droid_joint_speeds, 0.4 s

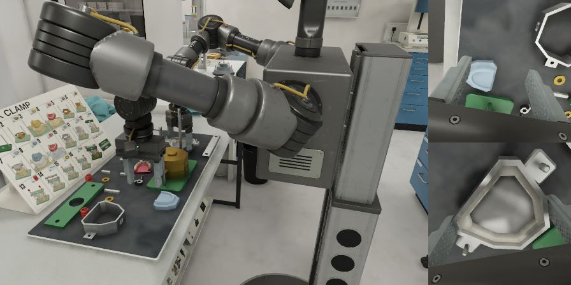R joints 107 23 -119 112 -63 6 118, 481 -180 870, 0 0 -100, -85 53 0, 103. L joints 120 34 -115 132 -68 13 99, 408 225 956, 0 0 -100, 100 6 0, 65. Torso joints 679. Base. Camera 46 827 1386, 26 -87 -43, -96 -28 0

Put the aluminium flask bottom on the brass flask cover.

[0.40, -0.24, 0.10, -0.36, -0.12, 0.60, -0.77, 0.15, -0.33, -0.51, 0.03, -0.03, 0.12, -0.35, 0.47, 0.41, 0.000, 0.000, 0.000, 0.000]
